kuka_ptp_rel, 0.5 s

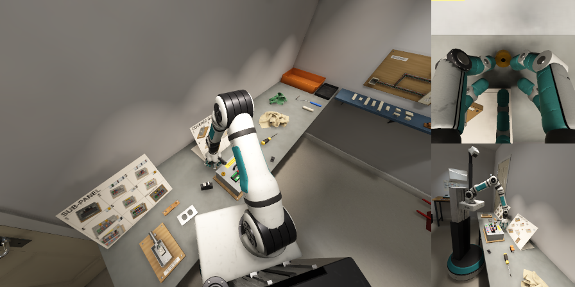R joints -7 48 109 0 23 -61, 542 58 47, 0 0 -100, 38 92 0, 43, tips 0 -30 147, 28 -9 146, 17 23 147, -17 24 146, -28 -9 146. Torso joints 830. Base. Camera 17 170 921, 62 -15 -77, -23 -97 0

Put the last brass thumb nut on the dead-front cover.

PTP_REL {A1 0.18, A2 3.16, A3 -0.64, A4 0.05, A5 -2.54, A6 -0.25}
GRIP(42.8)
